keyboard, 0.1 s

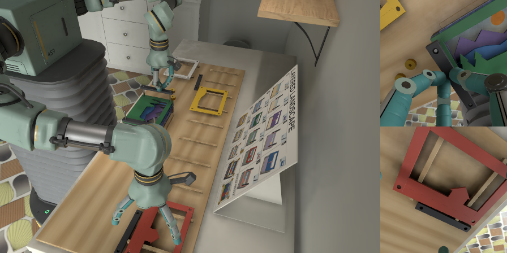R -71 609 366, 0 100 0, -29 0 -96, 142, tips 0 -88 143, 77 44 143, -76 44 143. L -88 562 863, 0 100 0, -29 0 -96, 3, tips 0 17 145, 5 -2 145, -5 -2 146. Base. Camera 1499, 2 66 75, 100 -3 0

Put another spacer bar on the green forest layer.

L> d1 f2 s1 z22
